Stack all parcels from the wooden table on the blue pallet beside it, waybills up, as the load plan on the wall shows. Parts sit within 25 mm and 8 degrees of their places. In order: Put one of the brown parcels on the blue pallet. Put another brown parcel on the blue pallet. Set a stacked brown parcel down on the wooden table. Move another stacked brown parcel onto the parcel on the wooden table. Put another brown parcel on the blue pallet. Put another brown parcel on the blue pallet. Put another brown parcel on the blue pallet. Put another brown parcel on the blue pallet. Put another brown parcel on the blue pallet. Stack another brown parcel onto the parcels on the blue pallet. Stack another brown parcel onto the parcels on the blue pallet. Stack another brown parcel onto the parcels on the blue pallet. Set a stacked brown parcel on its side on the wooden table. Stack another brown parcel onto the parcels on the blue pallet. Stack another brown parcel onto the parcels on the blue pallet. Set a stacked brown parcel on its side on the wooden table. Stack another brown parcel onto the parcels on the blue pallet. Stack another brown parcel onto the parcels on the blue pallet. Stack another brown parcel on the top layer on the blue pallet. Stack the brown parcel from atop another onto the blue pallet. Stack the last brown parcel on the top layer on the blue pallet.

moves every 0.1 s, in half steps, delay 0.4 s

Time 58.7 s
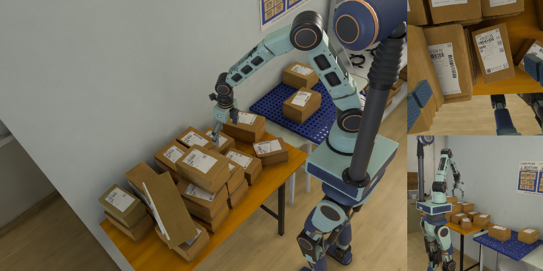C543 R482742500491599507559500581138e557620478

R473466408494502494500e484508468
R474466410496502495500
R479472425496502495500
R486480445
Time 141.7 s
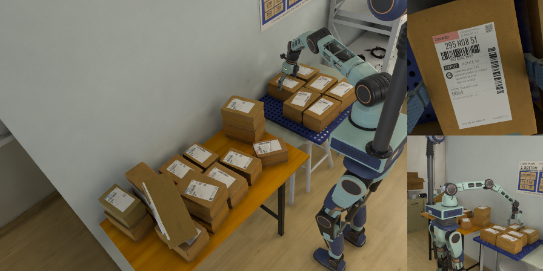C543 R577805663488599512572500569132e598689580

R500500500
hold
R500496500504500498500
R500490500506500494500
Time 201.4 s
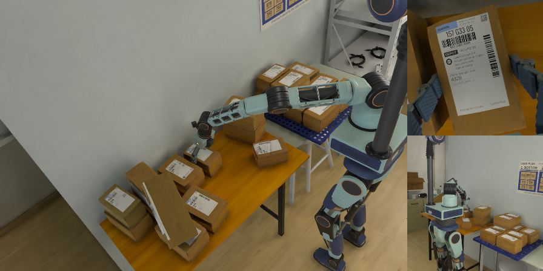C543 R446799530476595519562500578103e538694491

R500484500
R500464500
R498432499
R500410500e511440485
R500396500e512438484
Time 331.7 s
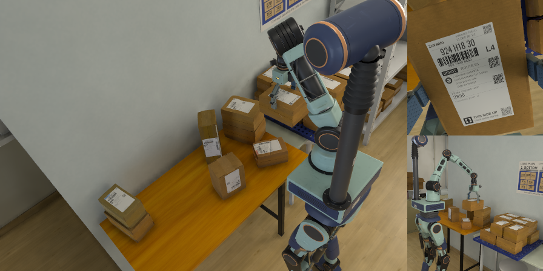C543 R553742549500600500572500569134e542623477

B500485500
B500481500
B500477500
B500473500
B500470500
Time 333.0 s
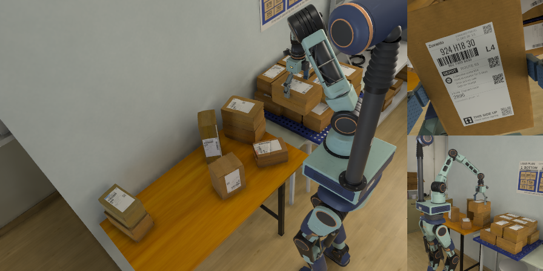C543 R572742568500600500572500569134e561623495

B500470500
B500473500
B500477500
B500480500
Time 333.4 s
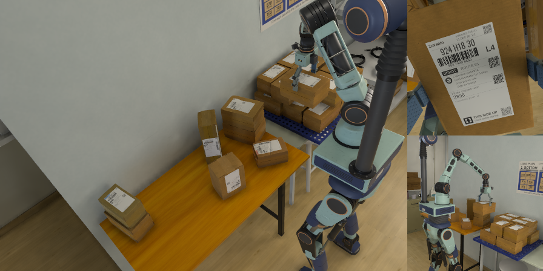C543 R584742579500600500572500569134e573623506

B500485500
B500490500
B500494500
hold
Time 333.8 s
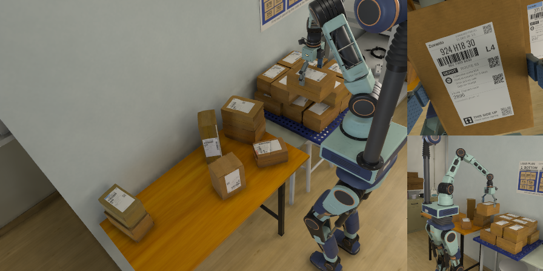C543 R593742587500600500572500569134e582623515

hold
hold
R500518500
R500540500
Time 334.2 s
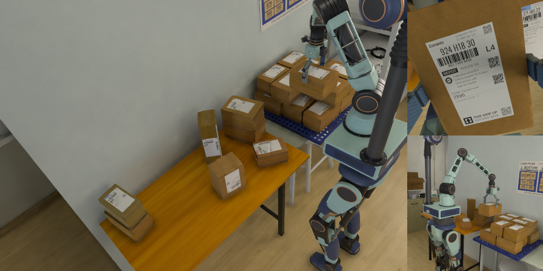C543 R597742590500600500572500569134e585623518

R498558499
R498564499
R497570501
R497574505e476538546
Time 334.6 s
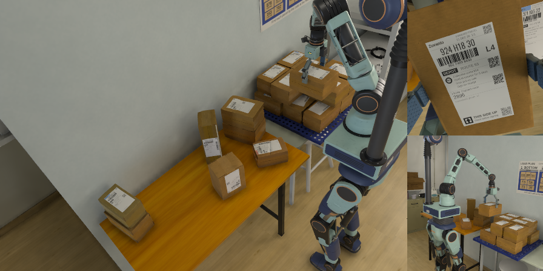C543 R597744590500600501572500569134e585623519

R497574505
R496570507
R497562505
R498546503
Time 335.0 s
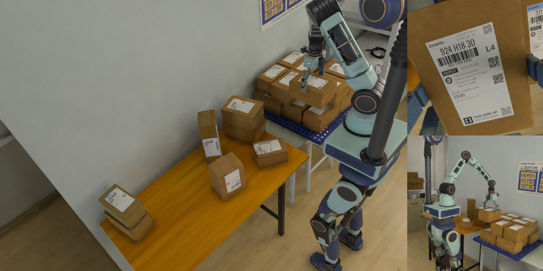C543 R596758591500600500572500569134e581629527

R499530502
R500522500
R502510501
hold
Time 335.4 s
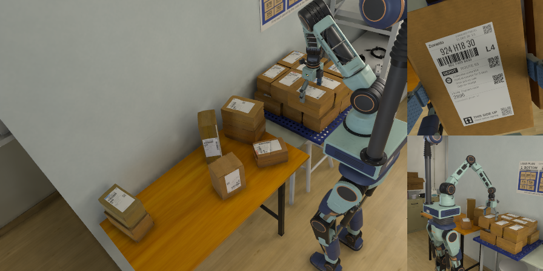C543 R595777592500600500572500569134e577639539

hold
R500496500
R500498500
hold
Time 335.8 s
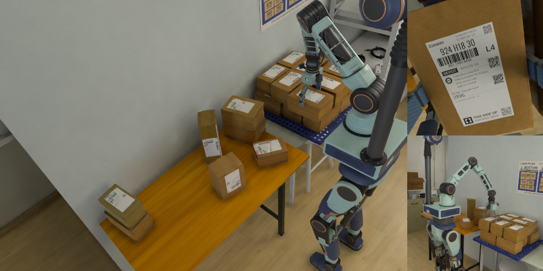C543 R595781592500600500573500569134e577641541

hold
R500500500500500500510
hold
R500500500501500498500
R501496498502500497500
R499492497506500494500
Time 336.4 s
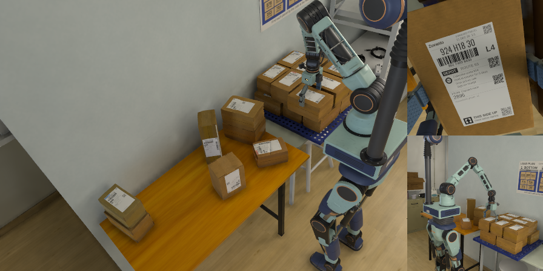C543 R595781592500600500573500569134e577641541

R498488499507500492500
R500488500507500492500
R500488500506500494500
R500486500506500494500
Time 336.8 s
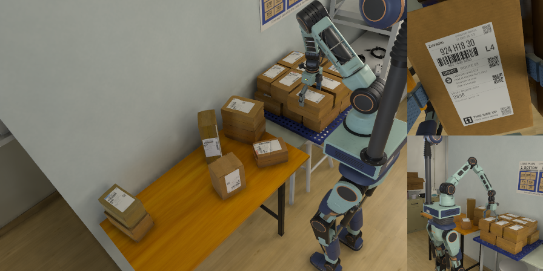C543 R596780592501600501573498569138e577641540

R502488504506500494500
R506492506506500494500
R512496511
R517498514
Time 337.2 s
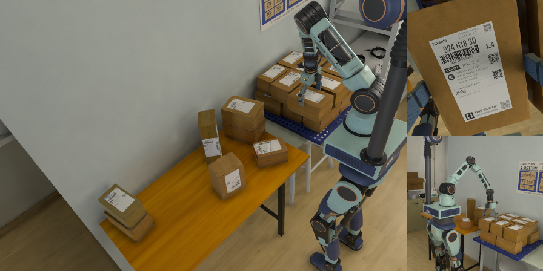C543 R595778592506600506572491569138e574639536

hold
R503500502
R500500500
hold
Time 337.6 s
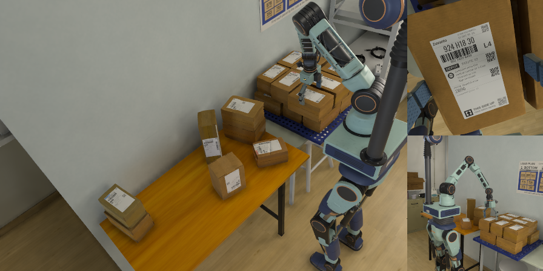C543 R596776593510599510572486568138e572639533

hold
hold
Re515492506
Re540482514
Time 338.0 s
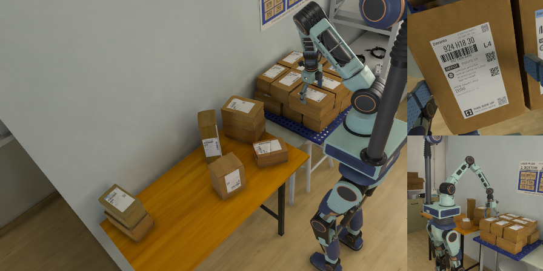C543 R598776595510599510572486568138e573639534

Re552478518
Re555480517
Re552482518
Re548486516
Re548488516
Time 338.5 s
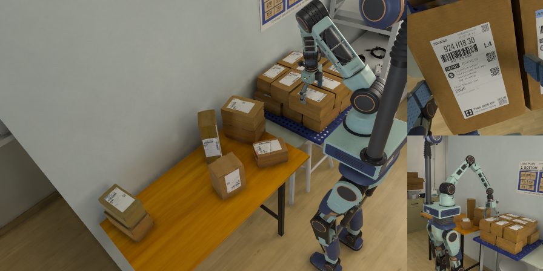C543 R598776594510599510572486568138e577637536

Re547492515
Re547492515
Re547494515
Re547496515
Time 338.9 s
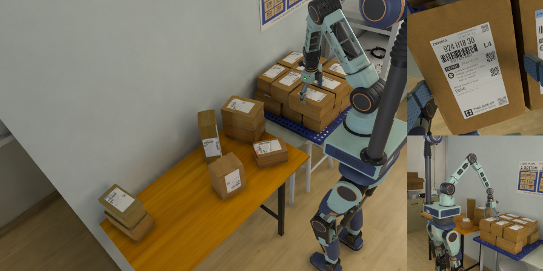C543 R598776595510599510572486568138e588633539

Re547498515
Re548500516
R500492500e540496507
R498476496e527488490
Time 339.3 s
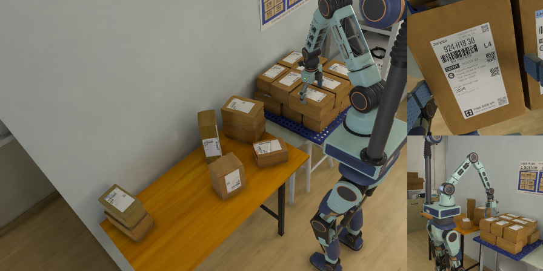C543 R598776595510599510572486568138e598631542

R494454494
R490434494
R465438489502502504500
R429464475506504506500
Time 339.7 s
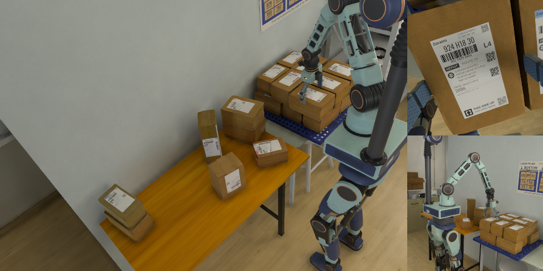C543 R598775595510599510572486568138e607630545

R400488466508504509500
R394500464508502509500
R396502464508502509500
R397502462510504510500
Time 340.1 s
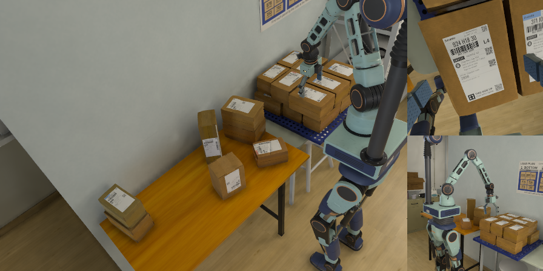C543 R594763593509599511572486567138e610624536

R399502456509504512500
R401504448509502512500
R407504444510502510500
R410502437509502512500
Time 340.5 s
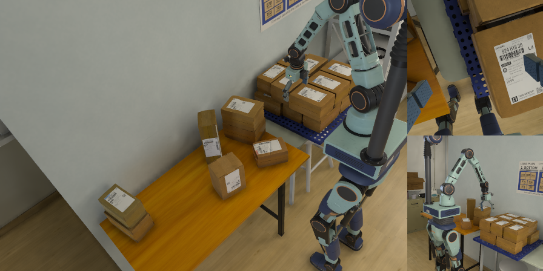C543 R572761585503598518575486565138e601622530

R416502433509504512500
R421502429512504511500
R419504421512502511500
R423504417510502510500
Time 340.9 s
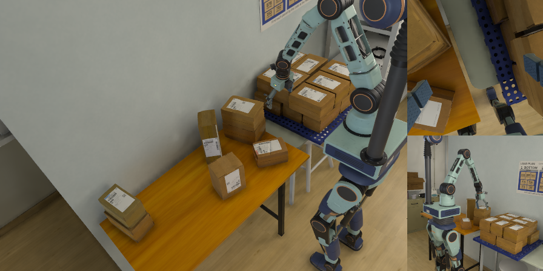C543 R550762574496597525578487562138e589622521

R429504415510504510500
R434502414511504513500
R437502409509502512500e475522391
R439502405510502510500e483526393
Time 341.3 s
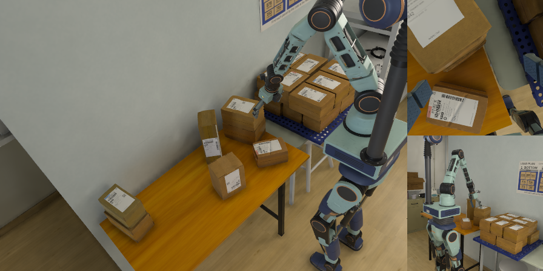C543 R532763559488594533580489558138e577623505

R445502406511504509500e490530393
R449504404510502510500e497532392
R455504398510502510500e507534396
R459502395510502510500e515534402
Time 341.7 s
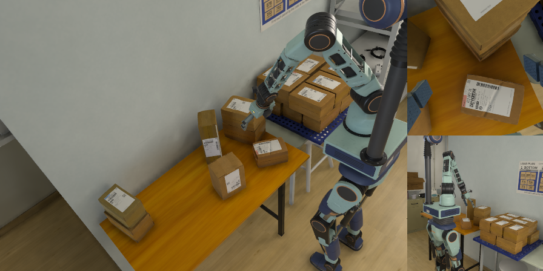C543 R517763539482589541583492555138e569627482

R464502394510502510500
R470504395508504509500
R474504393508504509500
R478504393508502509500
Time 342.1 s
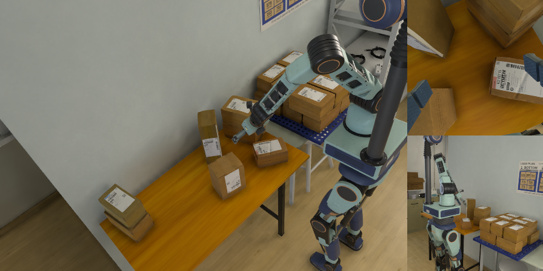C543 R506764519476584548585494553138e568634459

R482508395509502508500
R482514395509502508500
R482528399507502508500
R485542410507500508500
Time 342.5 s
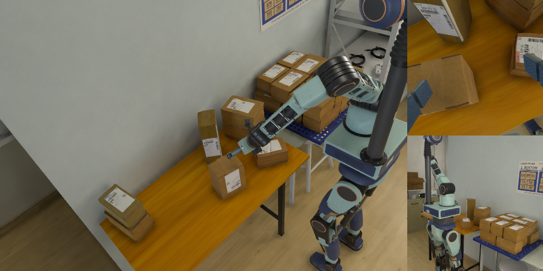C543 R499764495472579555587497550138e572642441

R489550434506500506500
R495548465
R497532489
R498514499
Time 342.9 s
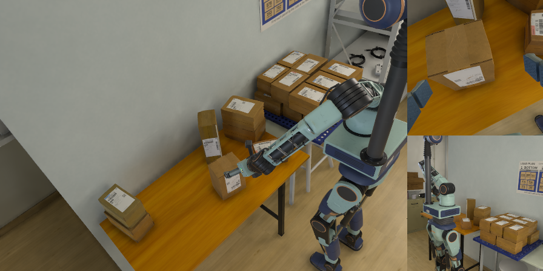C543 R495768472468573560588499548138e577652427

hold
R500500500
hold
R496508507500498500500
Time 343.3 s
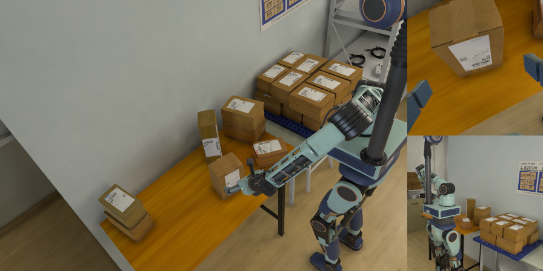C543 R493777463467570563588499547138e576663420

R492522518500494500500
R487536531500488500500
R483546538500486500500
R482546536499490502500
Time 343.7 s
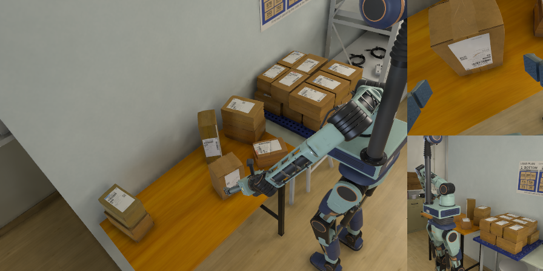C543 R493778463467571562588500548138e576663420

R482540531499494502500
R485532530
R485532530
R484526521
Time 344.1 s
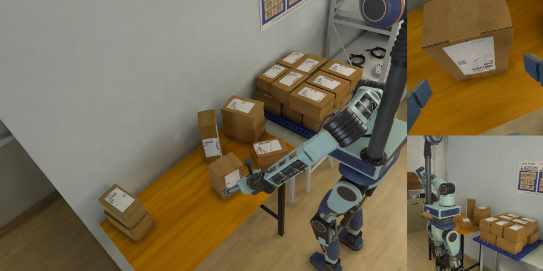C543 R490786470462571560584499554138e573669419

R485514505
R488504500500502500500
R491500499500504500500
R494500503500508500500e482498515
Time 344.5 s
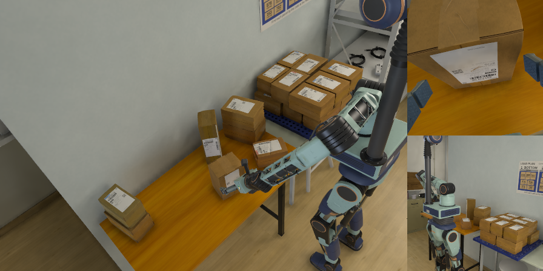C543 R486794477461570559583500556138e569677420

R495502504500508500500
R494504506498508499500
R493506508500506500500
R493510512500504500500
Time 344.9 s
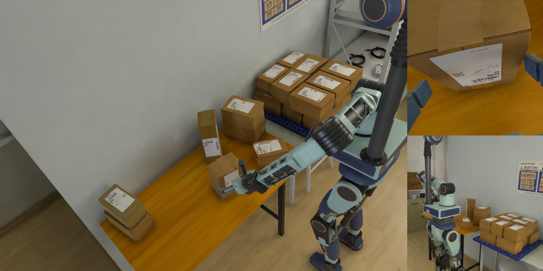C543 R484795477462570560584500553138e566679421

R492516514
R490518517
R491518516
R492520518
